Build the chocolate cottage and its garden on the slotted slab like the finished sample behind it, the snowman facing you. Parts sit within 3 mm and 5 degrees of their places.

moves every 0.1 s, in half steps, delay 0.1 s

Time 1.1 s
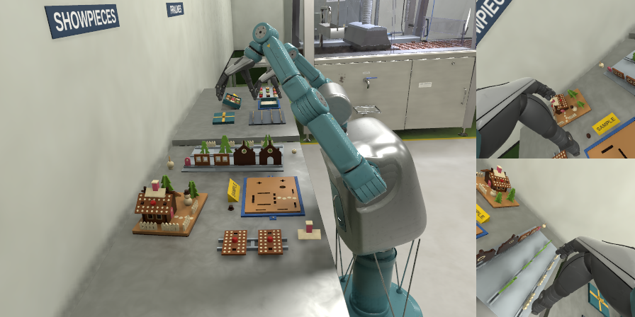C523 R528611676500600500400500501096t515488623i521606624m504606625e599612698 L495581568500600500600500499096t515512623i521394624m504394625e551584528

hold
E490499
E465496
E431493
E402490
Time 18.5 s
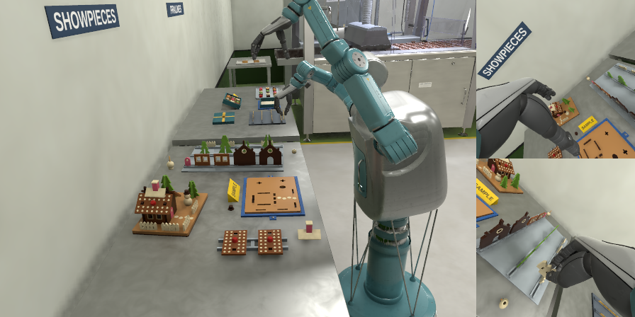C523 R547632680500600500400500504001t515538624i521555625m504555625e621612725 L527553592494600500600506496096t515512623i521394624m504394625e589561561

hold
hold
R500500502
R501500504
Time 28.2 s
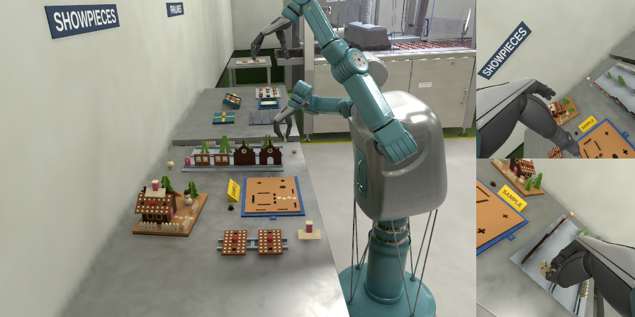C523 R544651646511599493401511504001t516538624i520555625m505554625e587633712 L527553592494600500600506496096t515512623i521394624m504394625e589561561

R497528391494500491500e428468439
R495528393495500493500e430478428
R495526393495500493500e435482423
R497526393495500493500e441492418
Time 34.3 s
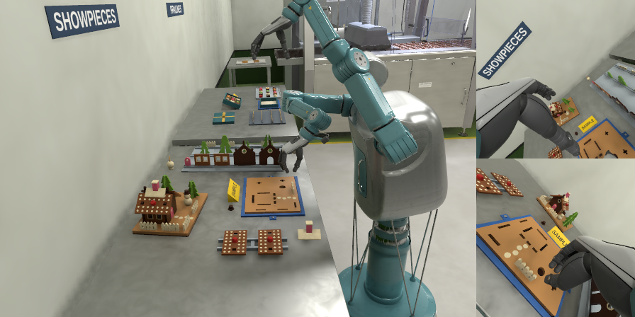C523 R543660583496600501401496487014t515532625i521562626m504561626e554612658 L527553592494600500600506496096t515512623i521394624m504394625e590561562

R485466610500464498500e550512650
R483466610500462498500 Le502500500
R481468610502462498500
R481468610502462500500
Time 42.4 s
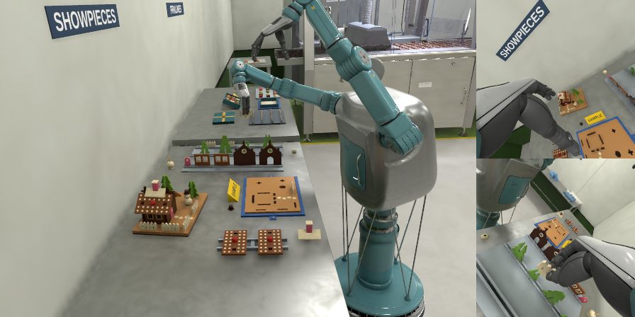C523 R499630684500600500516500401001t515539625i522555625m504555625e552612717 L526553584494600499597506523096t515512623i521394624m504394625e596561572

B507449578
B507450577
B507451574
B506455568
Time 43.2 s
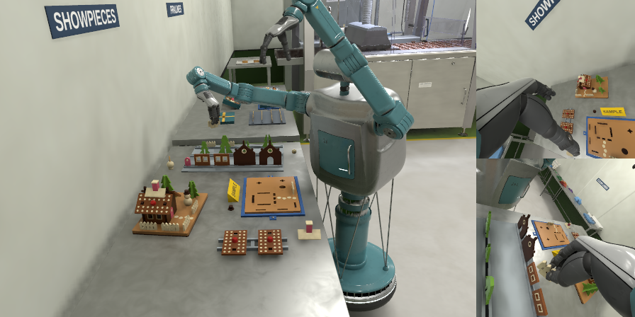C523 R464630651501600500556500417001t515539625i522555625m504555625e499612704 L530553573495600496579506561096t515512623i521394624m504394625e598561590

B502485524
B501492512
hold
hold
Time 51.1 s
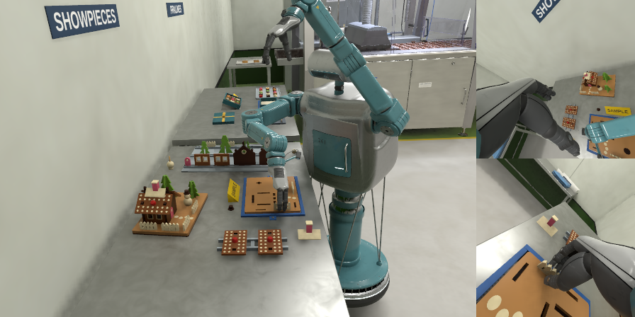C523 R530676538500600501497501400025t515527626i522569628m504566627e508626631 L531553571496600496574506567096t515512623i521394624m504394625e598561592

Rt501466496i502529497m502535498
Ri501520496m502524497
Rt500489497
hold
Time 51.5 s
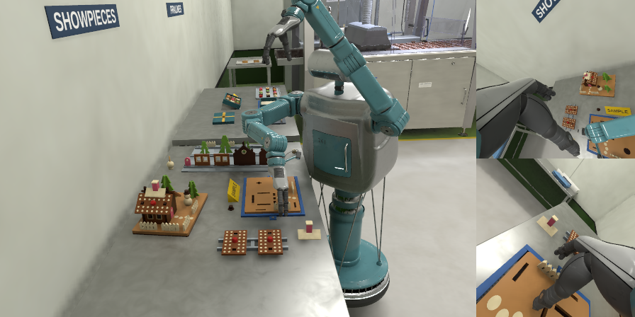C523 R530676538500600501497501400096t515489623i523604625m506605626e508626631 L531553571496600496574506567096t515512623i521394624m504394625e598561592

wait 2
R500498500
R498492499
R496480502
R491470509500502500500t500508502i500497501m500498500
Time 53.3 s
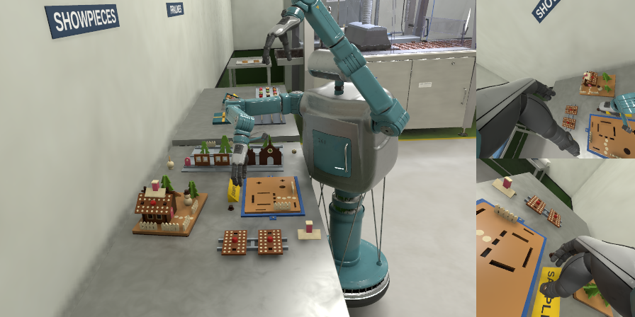C523 R492665573500600500464500407046t515515625i524577625m506577625e489621668 L531553570496600496574506567096t515512623i521394624m504394625e598561592

R415496577500522500500t500501500i500499500m500499500
R414496576502522501500t500501500m500501500
R414496576502522501500
R414496576500522500500m500501500e503494558
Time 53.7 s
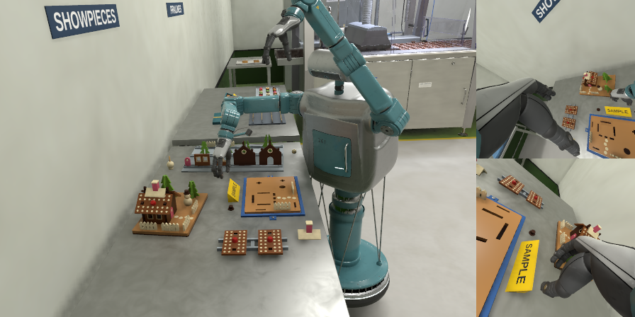C523 R474664589500600500450500413043t515517624i524576625m506575625e487621683 L531553571496600496574506567096t515512623i521394624m504394625e598561593

R414496576500520500500
R415494577500520500500
R415496577500522500500
R414496576500522500500
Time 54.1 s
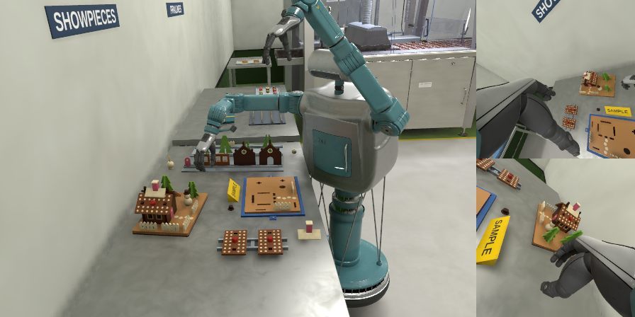C523 R456663605500600500438500422044t515517624i524576625m506576625e488621695 L531553571496600496574506567096t515512623i521394624m504394625e598561594

R414496576500522500500
R414494576502522501500
R414496576502522501500e505492521
R417496576500522500500
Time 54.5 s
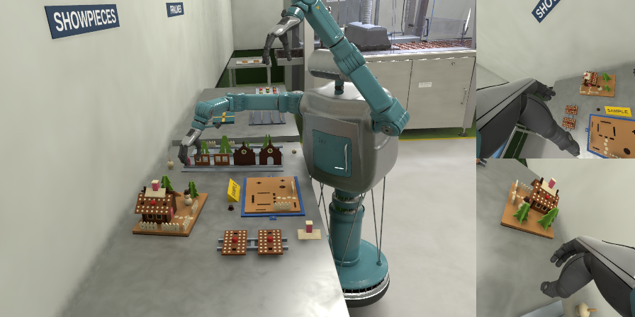C523 R438662622500600500426500433044t515517624i524576625m506576625e490621702 L531553571496600496574506567096t515512623i521394624m504394625e598561594

R415494577500522500500
R417496576499520502500
R421498569500520503500
R433502560502518501500
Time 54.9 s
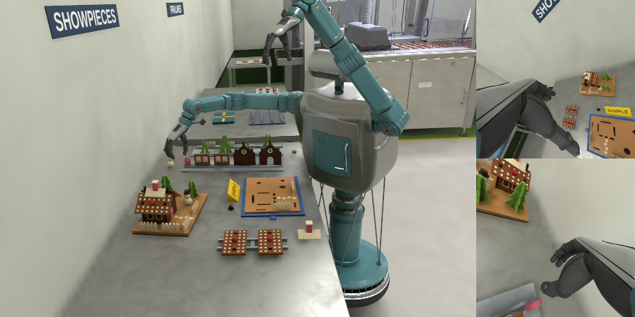C523 R421661638500600500416500445044t515517624i524576625m506576625e490620704 L531553571496600496574506567096t515512623i521394624m504394625e598561593

R451506541502512501500
R469508527500508500500
R486506512
R495504504
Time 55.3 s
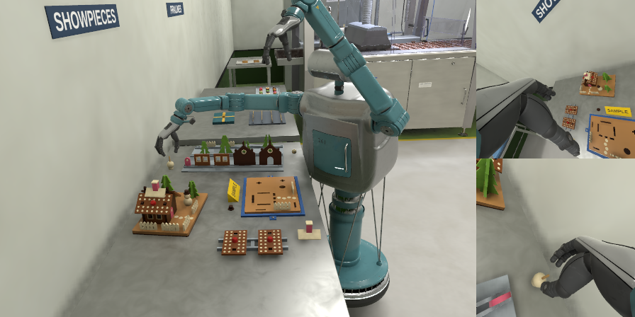C523 R410662647500600500412500453044t515517624i524576625m506576625e489621701 L531553571496600496574506567096t515512623i521394624m504394625e598561592

hold
R500500500
hold
hold
R500500500
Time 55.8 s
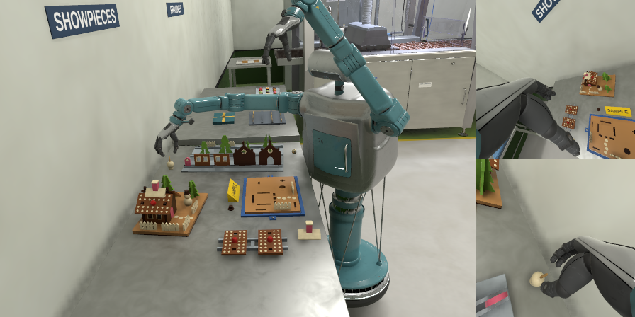C523 R409662648500600500411500454044t515517624i524576625m506576625e489621701 L531553571496600496574506567096t515512623i521394624m504394625e598561592

R500504500500500503500
R500516500
R500530500
R500546500
R500556500e500512503
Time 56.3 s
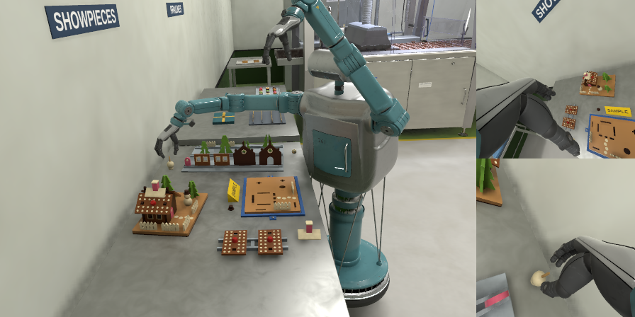C523 R409665648499600500411499454044t515517624i524576625m506576625e490622702 L531553571496600496574506567096t515512623i521394624m504394625e598561592

R500552500 Le501500506
R498538499
R500524500
R500512500
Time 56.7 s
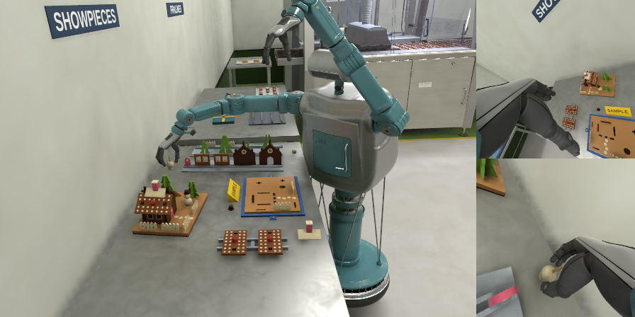C523 R409675648499600500411499454044t515517624i524576625m506576625e490625702 L531553571496600496574506567096t515512623i521394624m504394625e598561593

hold
hold
Rt500502500i500497500m500497500
Rt500508500i500492500m500492500
Rt500502500i500498500m500498500
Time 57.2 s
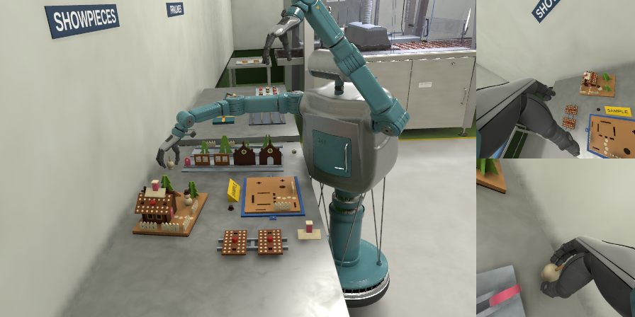C523 R409677648499600500411499454043t516517624i524575625m506576625e490625702 L531553571496600496574506567096t515512623i521394624m504394625e598561593

Rt500505500i500498500m500498500
Rt499500500i500498500m500498500
Rt500503500i500495500m500495500
Rt500504500i500495500m500495500
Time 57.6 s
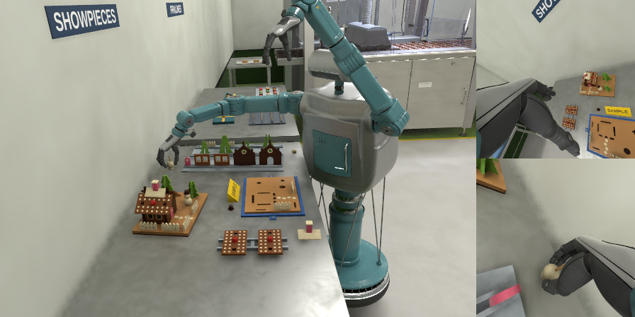C523 R409677648499600500411499454033t515522624i524571625m506571625e490625702 L531553571496600496574506567096t515512623i521394624m504394625e598561593

Ri500496500m500496500
Rt500501500i500499500m500499500
Rt500506499i499497499m500498499
Rt501511497i499494498m500496498
Rt501513497m500495498
Rt501513497i499493498m500494498
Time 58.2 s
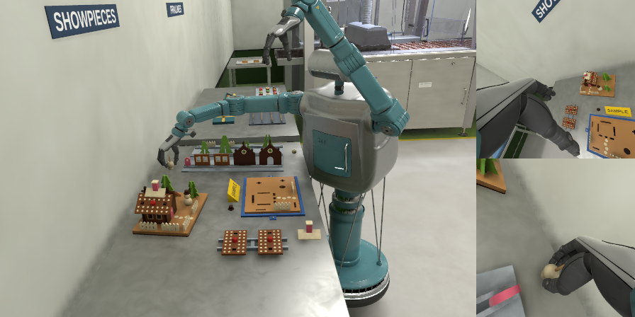C523 R409677648499600500411499454026t515525624i524567625m507567625e490625702 L531553571496600496574506567096t515512623i521394624m504394625e598561593

R500498500
R500496500
R500490500
R500484500
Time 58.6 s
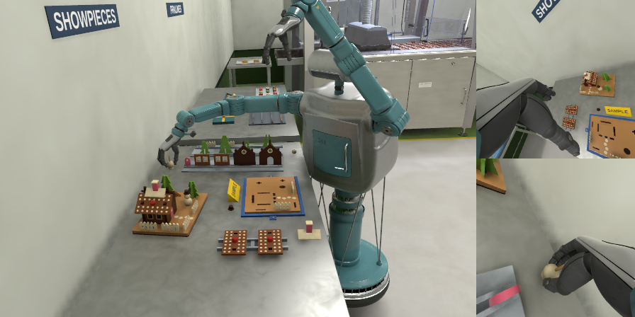C523 R409676648499600500411499454026t515525624i524566625m507566625e490625702 L531553571496600496574506567096t515512623i521394624m504394625e598561593

R500480500
R500480500
R500484500
hold
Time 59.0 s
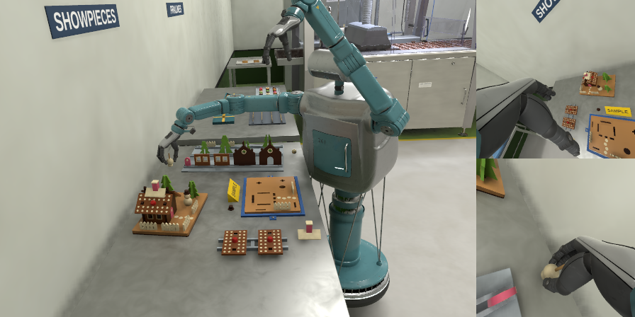C523 R409673648499600500411499454026t515525624i524566625m507566625e490624702 L531553571496600496574506567096t515512623i521394624m504394625e598561593

hold
hold
R500498500
R500492500
R500480500
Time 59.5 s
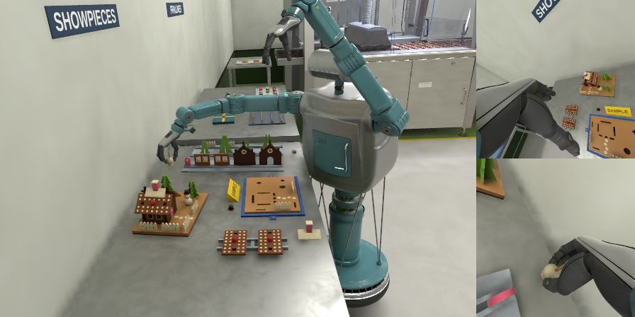C523 R409672648499600500411499454026t515525624i524566625m507566625e490624702 L531553571496600496574506567096t515512623i521394624m504394625e598561593

R504468498
R516460492500496500500
R530458485502490501500
R554470472503484500500
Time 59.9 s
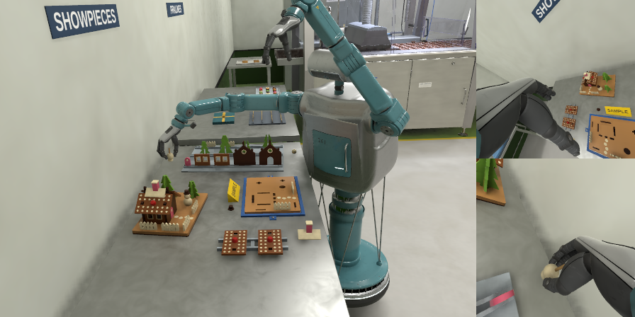C523 R411665647499600500412499452026t515525624i524566625m507566625e490622703 L531553571496600496574506567096t515512623i521394624m504394625e598561593

R575484460502478497500
R591498452502472497500
R599504448504470498500
R602506447504470498500e507496517
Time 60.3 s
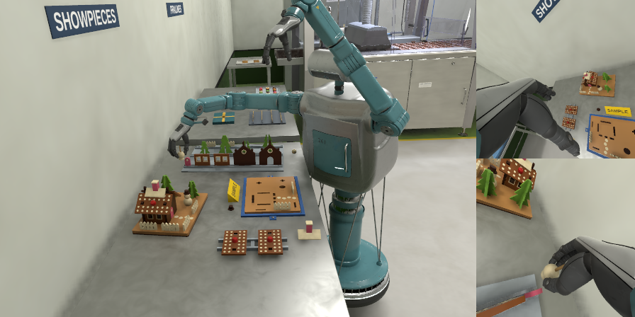C523 R427662638499600502422501438026t515525624i524566625m507566625e491621708 L531553571496600496574506567096t515512623i521394624m504394625e598561593

R603508446502470497500e505496511 Le500500503
R603508446502470497500e502498504
R603510446502468497500e498502496 Le499502494
R603508446502468497500e495500489
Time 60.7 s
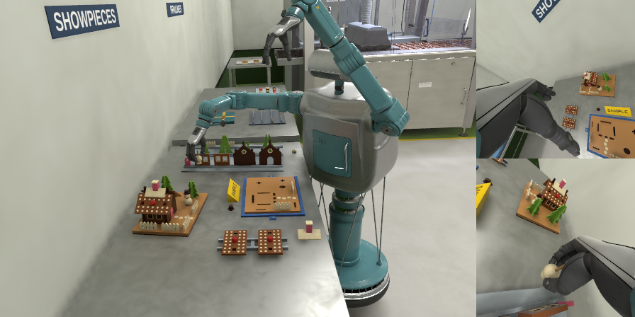C523 R448664627499600505437503423026t515525624i524566625m507566625e492621710 L531553571496600496574506567096t515512623i521394624m504394625e598561594

R603508446502470497500 Le500500497
R601506444504470498500
R600506446504470498500
R602508447502470497500
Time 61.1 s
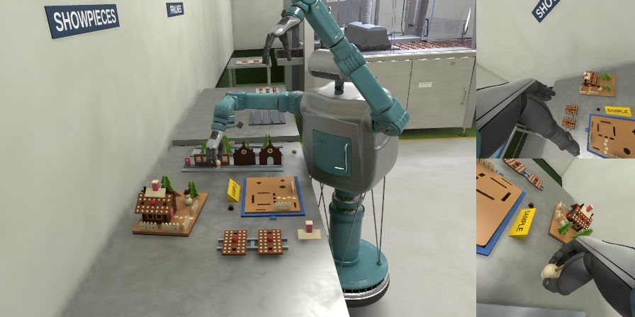C523 R470665616499600507455506411026t515525624i524566625m507566625e491621707 L531553571496600496574506567096t515512623i521394624m504394625e598561593

R602508447502468497500
R602508447502468497500
R603506446501470498500e489496440
R603508446501470498500 Le501500498
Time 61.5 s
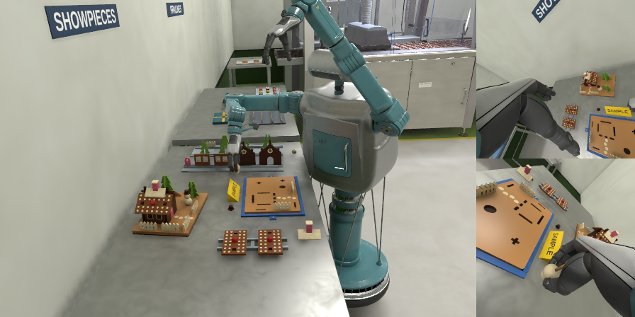C523 R491667605499600509476508403026t515525624i524566625m507566625e489622698 L531553571496600496574506567096t515512623i521394624m504394625e598561593

R601508444504470498500
R602506447504470498500
R602506447502470497500
R599508448502470497500
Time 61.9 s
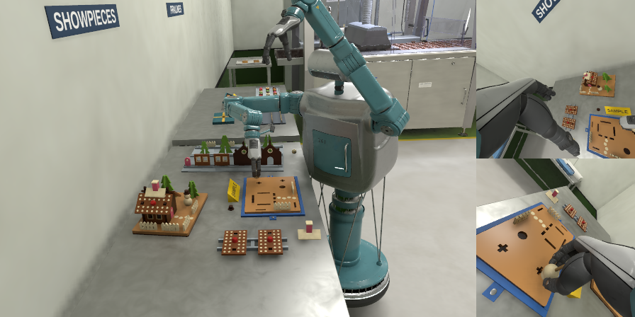C523 R512668593498599510498510401026t515525624i524566625m507566625e487621682 L531553571496600496574506567096t515512623i521394624m504394625e598561593

R595508450501470498500
R582510458501476498500e516500426
R564512465501480498500 Le500500500
R540512479501488498500
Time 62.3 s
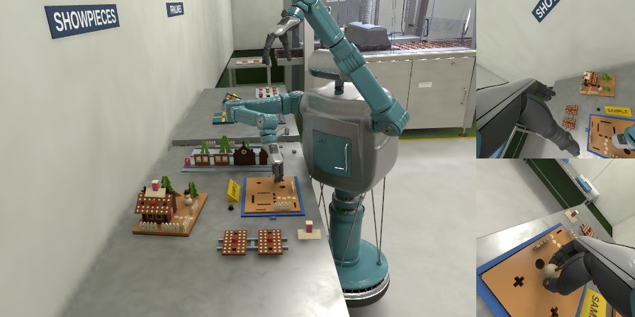C523 R530670583497599512517512402026t515525624i524566625m507566625e489622665 L531553570496600496574506567096t515512623i521394624m504394625e598561594

R520512490500494500500
R508508496
hold
hold
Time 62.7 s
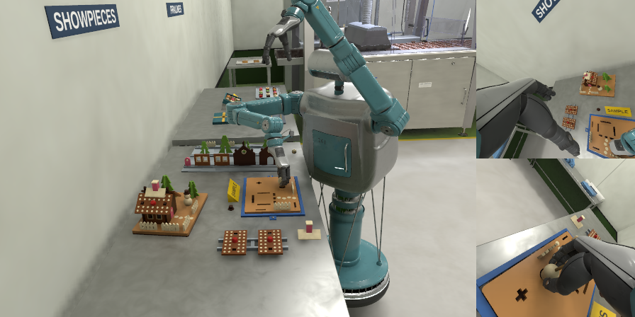C523 R534672581496599512521512403026t515525624i524566625m507566625e491623660 L531553571496600496574506567096t515512623i521394624m504394625e598561593

hold
R500502500
R501502498
R502504497501500498500
R501506496
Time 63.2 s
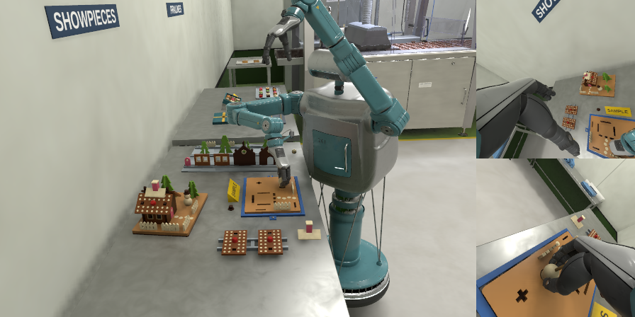C523 R535673581497599512521512403026t515525624i524566625m507566625e491623659 L531553571496600496574506567096t515512623i521394624m504394625e598561593

R500508497496500499500
R500508500493500500500
R499506504490500497500
R499504504490500497500
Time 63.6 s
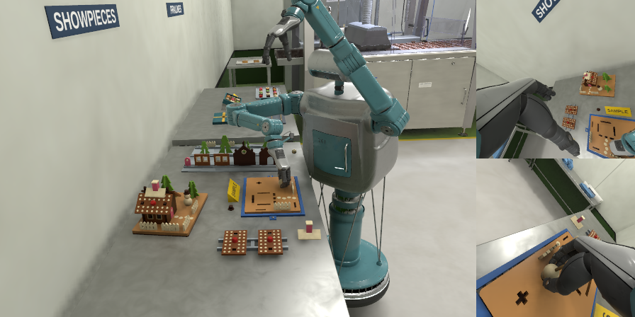C523 R535674580497600509521509403026t515525624i524566625m507566625e491625660 L531553571496600496574506567096t515512623i521394624m504394625e598561593

R499504504492500497500
hold
hold
hold
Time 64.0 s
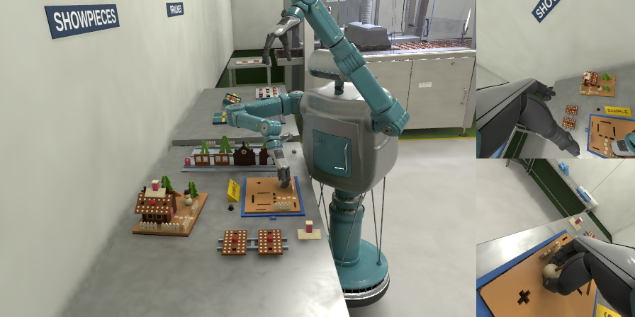C523 R535675581499600504521504402026t515525624i524566625m507566625e490627664 L531553571496600496574506567096t515512623i521394624m504394625e598561593

hold
R500502500497500500500
R499504502496500499500
R498506503497500498500
R499504502497500498500
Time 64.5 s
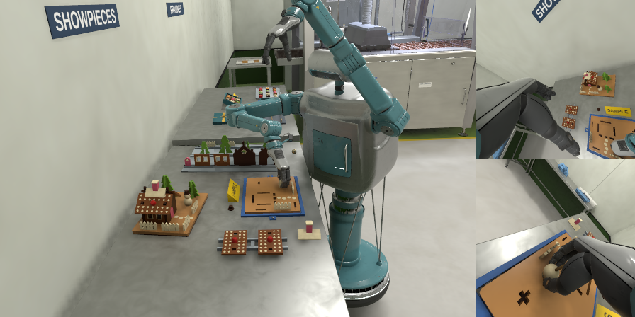C523 R535675581499600503521503402026t515525624i524566625m507566625e490627664 L531553571496600496574506567096t515512623i521394624m504394625e598561593

R499504502t501510498i500495499m499496499
R499502502498500499500t500503500i500498500m500499500
Rt500499500i500501500m500501500
R500502500t500499500i500501500
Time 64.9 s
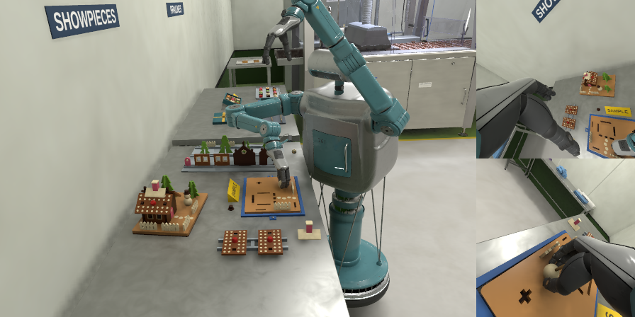C523 R534676581500600501522501402027t515524624i524567625m506567625e490628666 L531553571496600496574506567096t515512623i521394624m504394625e598561593

Rt500498500i500502500m500502500
Rt500498500i500503500m500503500
Rt500494500i500506500m500508500
Rt500494500i500507500
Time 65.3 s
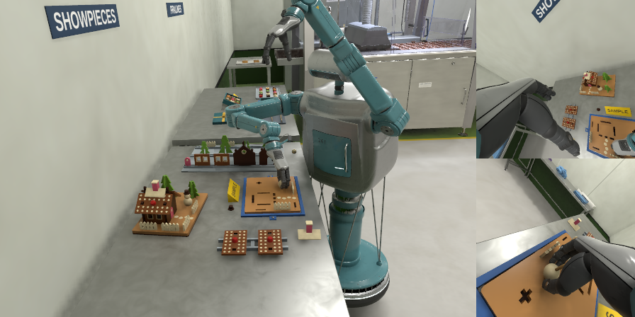C523 R534676581501600501522501402032t515522624i524570625m507569625e490628666 L531553571496600496574506567096t515512623i521394624m504394625e598561593

Rt500496500
Rm500502500
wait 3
R500498500
R500494500
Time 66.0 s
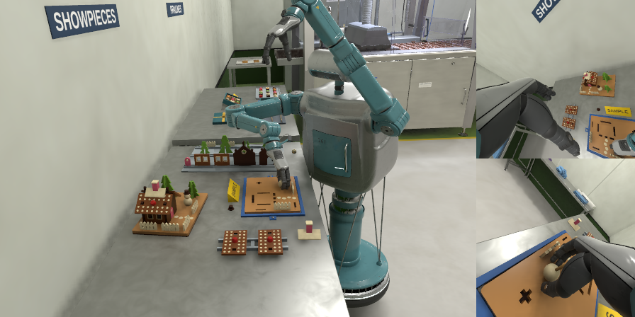C523 R534676581501600501522501402043t515517624i524576625m507576625e490629666 L531553571496600496574506567096t515512623i521394624m504394625e598561593

R500482500
R500470500
R500456500
R500448500
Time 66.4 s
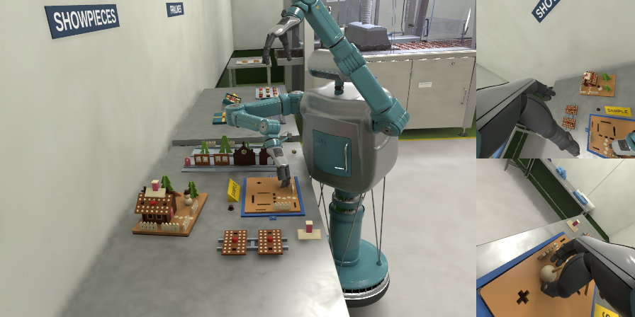C523 R534673581501600501522501402043t515517624i524576625m507576625e490627666 L531553571496600496574506567096t515512623i521394624m504394625e598561593

R500450500
R500462500
R500476500e501480498
R500490500 Le499500502
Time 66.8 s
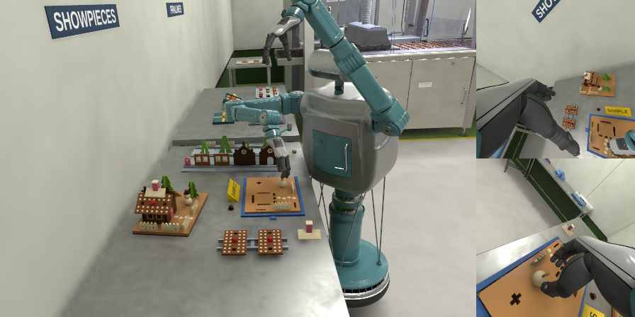C523 R534663581501600501522501402043t515517624i524576625m507576625e489621665 L531553571496600496574506567096t515512623i521394624m504394625e598561594

R500496500
hold
hold
hold
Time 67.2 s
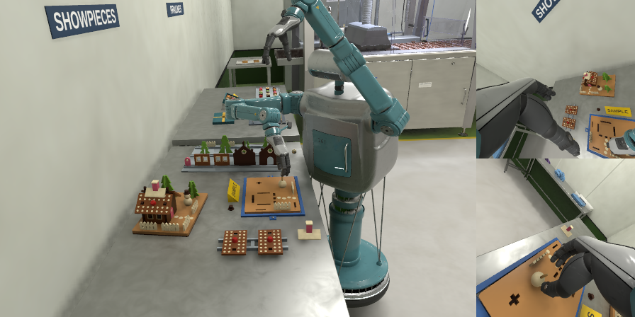C523 R534662581501600501522501402043t515517624i524576625m507576625e489620665 L531553571496600496574506567096t515512623i521394624m504394625e598561593

hold
Rt500497501i500505501m500502501
Rt500488502i499513502m499510502
Rt500478500i498523500m499520501
Rt501477498i497523498m498524500
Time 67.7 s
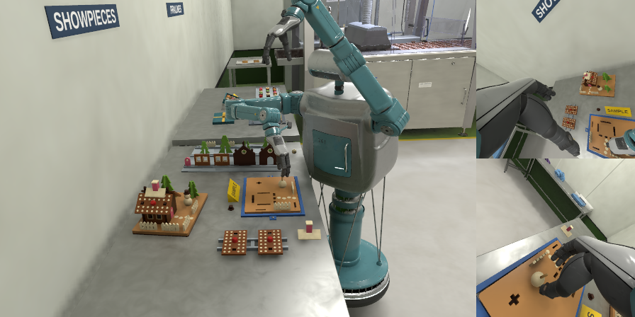C523 R534662581501600501522501402059t515510626i524585627m506582627e489620665 L531553571496600496574506567096t515512623i521394624m504394625e598561593

Rt500482497i498514497m498521498
Rt500490498i499507498
Ri500503499
hold
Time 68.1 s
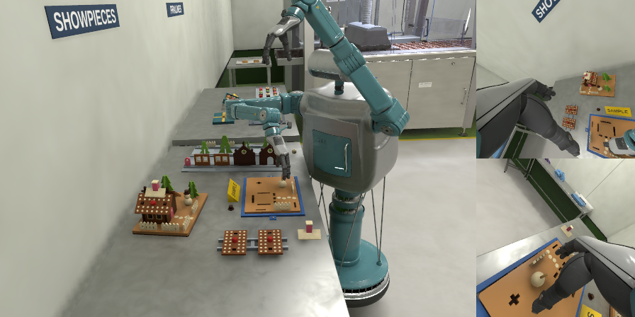C523 R534662581501600501522501402096t515488623i521606624m504607625e489620665 L531553571496600496574506567096t515512623i521394624m504394625e598561593

hold
Rt500502501i500493501m500497500
R497496500t500508501i500488501m500491500
R488492506500502500500t500512501i500485500m500487500
R475488514t500513501i500488500m500487500
R456486527500504500500i500487500m500487500
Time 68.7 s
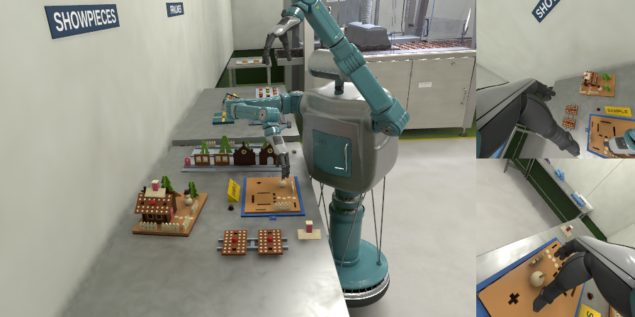C523 R534661582501600501521501402087t515493624i521593625m504598625e489620666 L531553571496600496574506567096t515512623i521394624m504394625e598561593

R438488539500506500500t500505499i500487500m500488500
R421494549499508502500t500503498i500487500m500488500
R412498555500508500500t500508499i500488500m500488500
R408500557500508500500t500510500i500489500m500488500e500502586
